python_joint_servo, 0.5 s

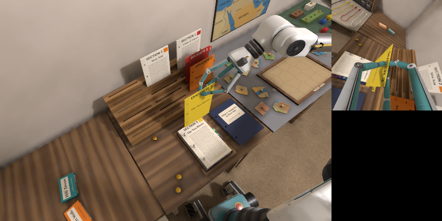R joints 88 58 -72 133 105 -52 69, 483 19 1052, 8 77 -63, 99 0 12, 0, tips 0 -7 198, 4 3 199, -3 2 200. Torso joints 302. Base. Camera 125 276 1607, 52 -15 -84, -41 -91 -9
arm.servo_j([1.537, 1.009, -1.260, 2.313, 1.840, -0.901, 1.204])
arm.gripper.move(0.000)
arm.move_thumb(0.000, -0.007, 0.198)
arm.move_index(0.004, 0.003, 0.199)
arm.move_middle(-0.003, 0.002, 0.200)
torso.move(0.302)
base.move(0.000, 0.000, 0.000)

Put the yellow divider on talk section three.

arm.servo_j([1.464, 1.022, -1.312, 2.320, 1.779, -0.856, 1.163])
arm.gripper.move(0.018)
arm.move_thumb(0.000, 0.007, 0.193)
arm.move_index(-0.013, -0.007, 0.190)
arm.move_middle(0.016, -0.009, 0.190)
